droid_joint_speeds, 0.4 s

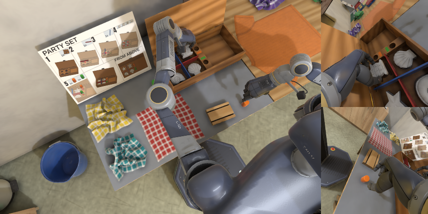R joints 98 78 -93 131 107 -70 -51, 267 -206 87, 0 0 -100, 17 99 0, 28, tips 15 17 125, 15 77 125, 6 44 74, -10 40 66, -22 39 60. L joints -7 86 -79 20 112 -74 -68, 629 -73 93, 1 0 -100, -1 100 0, 29, tips 15 -16 124, 15 -75 125, 6 -45 63, -10 -43 56, -22 -42 51. Torso joints 484. Base. Camera 162 301 946, 29 -14 -95, -47 -88 -1

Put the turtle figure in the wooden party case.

[0.00, 0.00, 0.00, 0.00, 0.00, 0.00, 0.00, 0.71, 0.000, 0.000, 0.000, 0.000, 0.000, 0.000, 0.000, 0.000, 0.000, 0.000, 0.000, 0.000, 0.000, 0.000, 0.000, -0.03, -0.08, 0.02, -0.05, -0.03, 0.06, -0.06, 0.86, 0.000, 0.000, 0.000, 0.000, 0.000, 0.000, 0.000, 0.000, 0.000, 0.000, 0.000, 0.000, 0.000, 0.000, 0.000, 0.000, 0.000, 0.000, 0.000]
